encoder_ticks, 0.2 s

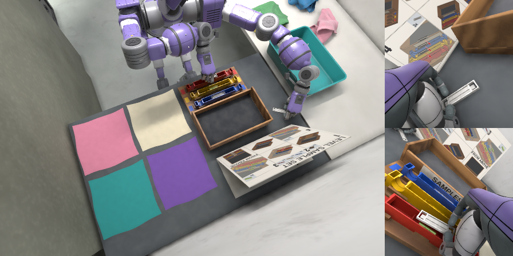R joints 151 7 -91 118 74 -96 101, 441 81 70, 3 -11 -99, 99 11 2, 6, tips 18 32 107, 18 60 109, 6 45 64, -10 42 58. L joints -42 133 68 37 134 -58 -49, 703 426 -4, 2 -1 -100, -88 47 -2, 10, tips 18 -29 106, 18 -64 108, 6 -44 74, -10 -40 66. Torso joints 210. Base. Camera 938 -177 933, -29 13 -95, 30 95 4
3771,2131,1011,3386,2895,957,3199,6,18,32,107,18,60,109,6,45,64,-10,42,58,1570,3561,2825,2466,3569,1386,1486,10,18,-29,106,18,-64,108,6,-44,74,-10,-40,66,210,0,0,2048

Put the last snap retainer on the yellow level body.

3770,2131,1011,3385,2894,957,3199,0,18,35,105,19,55,106,7,45,64,-10,41,58,1569,3561,2825,2465,3569,1386,1485,7,18,-30,106,18,-59,108,6,-44,73,-10,-40,66,210,0,0,2048
